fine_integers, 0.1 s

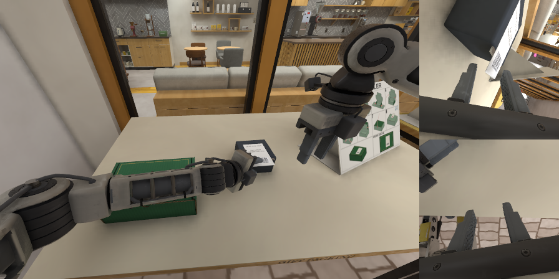R 302 -328 212, 0 0 -100, 1 -100 0, 40. L 415 -277 81, 34 -84 -42, 16 -39 91, 36. Base. Head -18 37. Camera 123 -27 453, 76 -25 -60, -31 -95 0
30217,-32822,21239,31415,108,24,4001,41491,-27736,8061,19781,3899,2414,3597,0,0,0,-3145,6415

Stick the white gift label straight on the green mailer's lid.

30210,-32818,21219,31418,111,17,4001,42079,-29151,8286,19795,3886,2403,1597,-12,2,-1,-3135,6417
